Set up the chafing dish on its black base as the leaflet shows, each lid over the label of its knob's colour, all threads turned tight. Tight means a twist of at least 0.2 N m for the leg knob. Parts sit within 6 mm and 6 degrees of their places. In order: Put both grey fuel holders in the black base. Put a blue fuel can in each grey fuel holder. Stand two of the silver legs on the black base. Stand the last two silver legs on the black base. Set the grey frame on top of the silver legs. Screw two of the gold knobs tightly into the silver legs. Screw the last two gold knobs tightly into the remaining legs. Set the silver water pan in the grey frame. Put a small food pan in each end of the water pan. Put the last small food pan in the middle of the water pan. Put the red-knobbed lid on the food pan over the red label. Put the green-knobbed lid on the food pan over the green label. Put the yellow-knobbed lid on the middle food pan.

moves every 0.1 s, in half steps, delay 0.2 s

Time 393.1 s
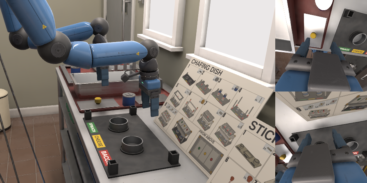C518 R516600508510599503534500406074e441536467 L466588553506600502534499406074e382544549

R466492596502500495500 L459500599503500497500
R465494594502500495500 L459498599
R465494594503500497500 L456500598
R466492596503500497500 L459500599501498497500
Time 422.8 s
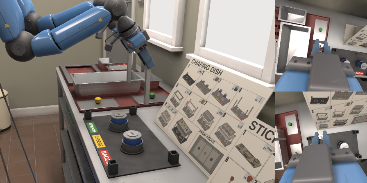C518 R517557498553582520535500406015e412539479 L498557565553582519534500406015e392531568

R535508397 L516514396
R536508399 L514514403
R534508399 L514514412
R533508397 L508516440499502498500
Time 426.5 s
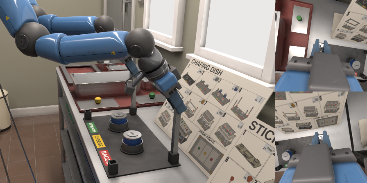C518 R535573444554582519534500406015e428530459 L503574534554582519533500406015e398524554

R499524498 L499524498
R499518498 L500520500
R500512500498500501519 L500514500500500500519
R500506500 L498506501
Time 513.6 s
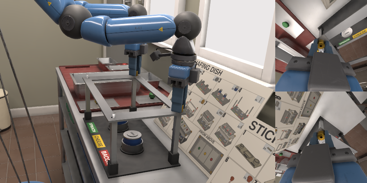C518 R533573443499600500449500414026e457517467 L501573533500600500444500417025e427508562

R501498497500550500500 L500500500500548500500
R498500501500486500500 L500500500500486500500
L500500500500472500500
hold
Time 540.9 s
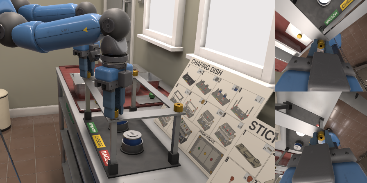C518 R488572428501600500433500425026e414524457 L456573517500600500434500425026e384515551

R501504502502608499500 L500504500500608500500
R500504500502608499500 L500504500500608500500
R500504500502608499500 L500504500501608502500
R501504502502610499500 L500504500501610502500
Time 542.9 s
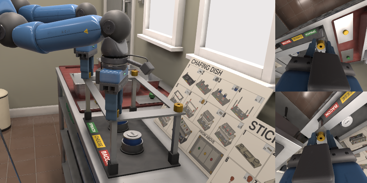C518 R488573428500600500519500598036e414524457 L456573517500600500519500598036e384515551

R501500502500400500500 L500500500500400500500
R500500500500396500500 L500500500500398500500
R498498501500396500500 L498498501500396500500
R498498501500396500500 L498498501500396500500
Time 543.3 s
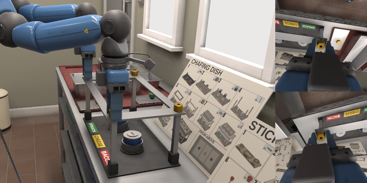C518 R488573428500600500460500592036e414524457 L457573517500600500461500592036e384515551

R498500501500396500500 L500500500500398500500
R500500500500396500500 L500500500500398500500
R500500500500396500500 L500500500500396500500
R500498500500396500500 L498500501500396500500
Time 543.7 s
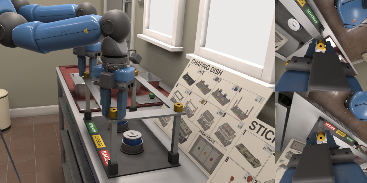C518 R488573428500600500404500527036e414524457 L457573517500600500404500528036e384515551

R500498500500396500500 L500498500500398500500
R500500500500396500500 L500498500500398500500
R498500501500396500500 L500500500500396500500
R498498501500396500500 L498500501500398500500
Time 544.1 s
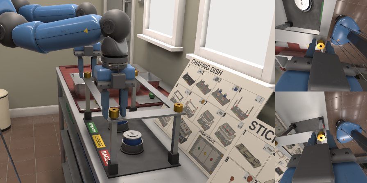C518 R488573428500600500414500450036e414524457 L457573517500600500412500452036e384515551

R500498500500396500500 L498498501500398500500
R500500500500396500500 L500500500500396500500
R500500500500396500500 L500500500499396498500
R500500500500394500500 L500498500499396498500
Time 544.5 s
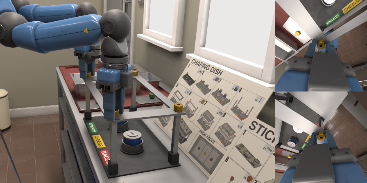C518 R488573428500600500475500403036e414524457 L456573517500600500472500404036e384515551

R500498500499396498500 L498500501500398500500
R498498501499396498500 L500500500500398500500
R498500501498396501500 L500498500500398500500
R500500500498396501500 L500498500500396500500
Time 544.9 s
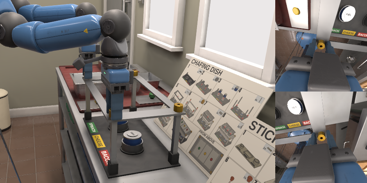C518 R488573428501600500552500414036e414524457 L457573517500600500548500412036e384515551

R500498500500396500500 L498500501500396500500
R500498500500396500500 L500500500499398498500
R500498500500396500500 L500500500499398498500
R498500501500396500500 L498498501500398500500
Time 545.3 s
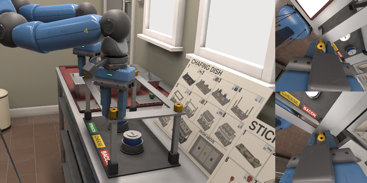C518 R488573428500600500597500477036e414524457 L457573517500600500596500472036e384515551

R498500501500394500500 L498498501500396500500
R500500500500396500478 L500500500500396500478
R500498500500396500500 L500500500500398500500
R500498500499402498500 L500498500499404498500
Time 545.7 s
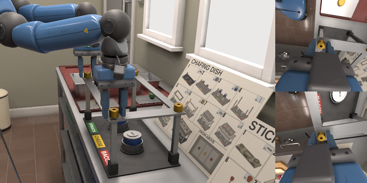C518 R488573428500600500589500545036e414524457 L456573517500600501592500539036e384515551

R500500500499440498500 L500498500499440498500
R498500501500480500500 L500500500500480500500
hold
L500500500500500500500
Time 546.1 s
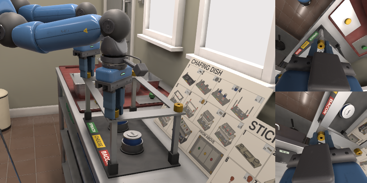C518 R488573428500600500551500586026e414524457 L456573517500600500557500582026e384515551

hold
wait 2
R500500500500544500500 L500500500500544500500
R500500500500588500500 L500500500500588500500
R500500500500604500500 L498500501500604500500
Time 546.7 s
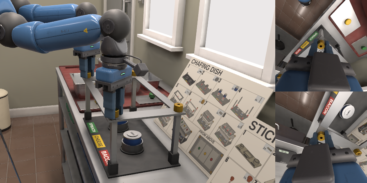C518 R488573428500600500555500584026e414524457 L457573517500600500560500580026e384515551

R500500500500604500500 L498500501500604500500
R500500500500604500500 L500500500500604500500
R500500500502604499500 L500500500501604502500
R500500500502604499500 L500500500501604502500
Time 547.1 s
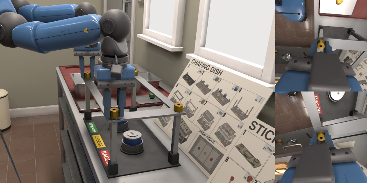C518 R488573428500600500598500521026e414524457 L456573517501600500599499514026e384515551

R500500500503604501500 L500500500500604500500
R498500501502604499500 L498500501500604500500
R498500501500604500500 L498500501501604502500
R499500503500604500500 L498500501501604502500
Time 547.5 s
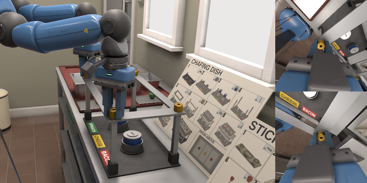C518 R488573428500600500583500445026e414524457 L457573517501600500579500439026e384515551

R501500502502604499500 L498500501501604502500
R500500500502604499500 L498500501501604502500
R500500500502604499500 L498500501501604502500
R498500501502604499500 L498500501501604502500
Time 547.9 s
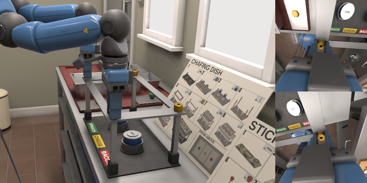C518 R488573428500600500510500400026e414524457 L457573517500600500503500400026e384515551

R498500501502604499500 L498500501503604501500
R501500502502606499500 L498500501502606499500
R501500502502606499500 L499500503500606500500
R499500503502604499500 L501500502501604502500
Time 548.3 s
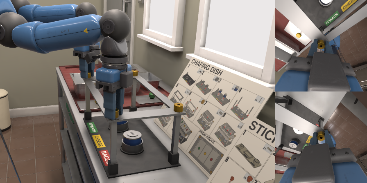C518 R488573428500600500444500417026e414524457 L457573517500600500438500421026e384515551

R499500503502604499500 L500500500503604501500
R501500502502604499500 L498500501502604499500
R501500502502604499500 L498500501500604500500
R500500500502604499500 L501500502500604500500
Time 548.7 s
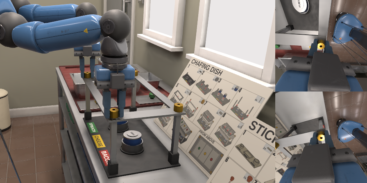C518 R488573428500600500402500482026e414524457 L456573517500600500401500489026e384515551

R500500500500604500500 L501500502500604500500
R500500500500604500500 L500500500500604500500
R499500503500604500500 L500500500502606499500
R499500503500604500500 L500500500502604499500
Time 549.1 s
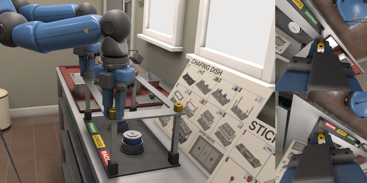C518 R488573428500600500418500558026e414524457 L456573517500600500422500563026e384515551

R500500500500606500500 L501500502500604500500
R500500500500604500500 L501500502500604500500
R500500500500596500510 L500500500500598500510
R500500500500560500500 L500500500500560500500
